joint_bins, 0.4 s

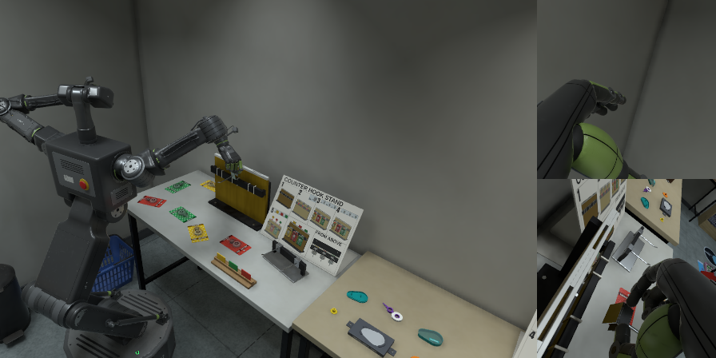R joints -48 138 37 96 97 -98 146, 455 -388 1024, 1 -2 -100, -32 -95 1, 12, tips 17 28 107, 18 64 108, 6 45 63, -10 43 56, -22 42 51. L joints 13 107 23 140 53 -77 132, 427 331 1273, 83 -22 -51, -43 -83 -35, 96, tips 15 12 123, 21 -106 124, 4 -106 125, -13 -107 122, -28 -104 102. Torso joints 409. Base. Camera -870 -1171 1829, 80 36 -47, 44 -90 5

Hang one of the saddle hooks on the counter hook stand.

110 140 144 114 126 128 121 0 128 128 128 128 128 128 128 128 128 128 128 128 128 128 128 129 128 128 128 128 127 127 255 128 128 128 128 128 128 128 128 128 128 128 128 128 128 128 128 128 128 128
